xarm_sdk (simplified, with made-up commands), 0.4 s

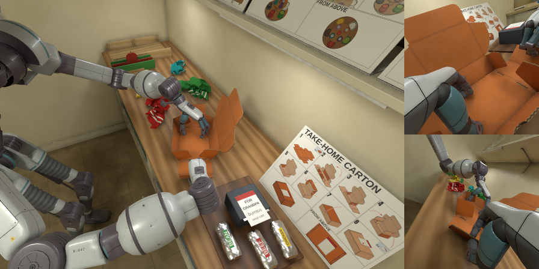R 765 -174 890, 0 34 -94, 0 94 34, 0, tips 24 44 133, 27 68 136, 8 54 89. L 764 93 885, -1 -22 -98, -96 26 -5, 72, tips 22 -12 153, 30 -104 155, 6 -104 154. Base. Camera 748 -696 1659, 5 71 -70, 100 -6 2
right.set_servo_cartesian([764.9, -173.8, 890.2, 160.0, -0.1, 179.9])
right.set_gripper_position(0)
right.move_thumb(24.0, 43.6, 132.9)
right.move_index(27.3, 67.9, 135.8)
right.move_middle(8.4, 54.1, 89.4)
left.set_servo_cartesian([763.6, 92.9, 885.0, -177.3, -12.4, -105.6])
left.set_gripper_position(511)
left.move_thumb(21.8, -12.0, 153.0)
left.move_index(29.6, -103.8, 154.9)
left.move_middle(5.7, -104.1, 154.3)
base.move(0.0, 0.0, 0.0)

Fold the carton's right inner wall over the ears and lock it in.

right.set_servo_cartesian([767.6, -150.2, 928.2, 166.3, -0.4, 179.9])
right.move_thumb(26.0, 55.6, 127.9)
right.move_index(30.3, 54.9, 128.8)
right.move_middle(8.4, 54.4, 83.4)
left.set_servo_cartesian([763.2, 93.8, 867.1, -175.7, -12.4, -106.1])
left.set_gripper_position(563)
left.move_thumb(14.8, -5.0, 153.0)
left.move_index(29.6, -104.1, 154.9)
left.move_middle(5.7, -105.0, 155.3)
base.move(0.0, 0.1, 0.0)
